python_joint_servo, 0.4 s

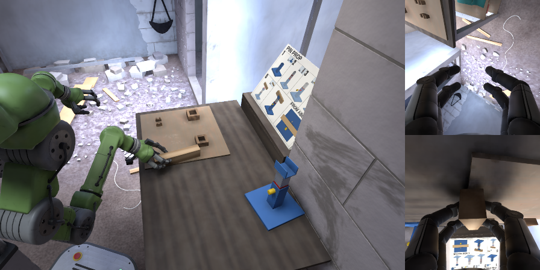R joints -6 -41 53 98 114 101 113, 444 -304 38, 43 -53 -73, 79 62 1, 29, tips 18 -22 146, 18 23 146, -18 23 146, -18 -22 146. L joints -11 -18 57 91 36 -111 0, 570 106 143, 61 -12 -78, -51 70 -50, 46, tips 18 31 147, 18 -31 147, -18 -31 146, -18 31 146. Torso joints 656. Base. Camera -197 -653 825, 71 20 -67, 28 -96 1
right.servo_j([-0.103, -0.723, 0.918, 1.705, 1.987, 1.755, 1.973])
right.gripper.move(0.029)
right.move_thumb(0.018, -0.022, 0.146)
right.move_index(0.018, 0.023, 0.146)
right.move_middle(-0.018, 0.023, 0.146)
right.move_ring(-0.018, -0.022, 0.146)
left.servo_j([-0.184, -0.312, 0.990, 1.583, 0.626, -1.929, -0.008])
left.gripper.move(0.046)
left.move_thumb(0.018, 0.031, 0.147)
left.move_index(0.018, -0.031, 0.147)
left.move_middle(-0.018, -0.031, 0.146)
left.move_ring(-0.018, 0.031, 0.146)
torso.move(0.656)
base.move(0.000, 0.000, 0.000)

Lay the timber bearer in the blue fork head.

right.servo_j([-0.111, -0.724, 0.943, 1.706, 1.954, 1.795, 1.953])
right.gripper.move(0.013)
right.move_thumb(0.018, 0.003, 0.135)
right.move_index(0.018, -0.012, 0.130)
right.move_middle(-0.018, -0.013, 0.130)
right.move_ring(-0.018, 0.012, 0.130)
left.move_index(0.018, -0.032, 0.147)
left.move_middle(-0.018, -0.030, 0.146)
base.move(0.000, 0.000, 0.001)
